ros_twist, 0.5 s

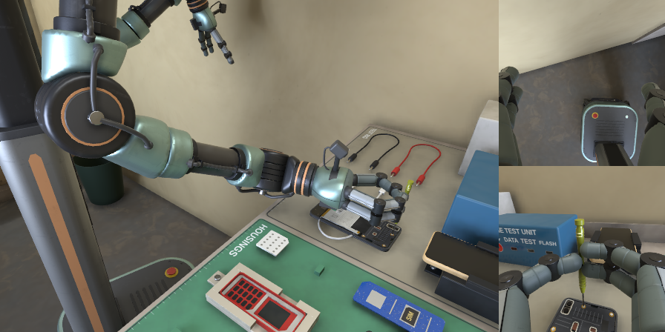R 368 -511 80, 57 -82 -2, -82 -57 1, 0, tips 0 -9 129, 12 7 132, -12 7 132. L 439 242 161, 37 0 -93, 0 -100 0, 126, tips 0 75 145, 12 -74 147, -12 -74 147. Base. Camera -73 -733 398, 47 72 -51, 84 -54 0

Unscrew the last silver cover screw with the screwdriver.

right_twist: {linear: {x: 0.003, y: 0.002, z: 0.000}, angular: {x: 0.00, y: 0.00, z: 0.82}}
right_gripper: {position: 0.000}
right_thumb: {thumb_x: 0.000, thumb_y: 0.000, thumb_z: 0.000}
right_index: {index_x: 0.000, index_y: 0.000, index_z: 0.000}
right_middle: {middle_x: 0.000, middle_y: 0.000, middle_z: 0.000}
left_twist: {linear: {x: 0.000, y: 0.000, z: 0.000}, angular: {x: 0.00, y: 0.00, z: 0.00}}
left_gripper: {position: 0.126}
left_thumb: {thumb_x: 0.000, thumb_y: 0.000, thumb_z: 0.000}
left_index: {index_x: 0.000, index_y: 0.000, index_z: 0.000}
left_middle: {middle_x: 0.000, middle_y: 0.000, middle_z: 0.000}
cmd_vel: {linear: {x: 0.000, y: 0.000}, angular: {z: 0.000}}
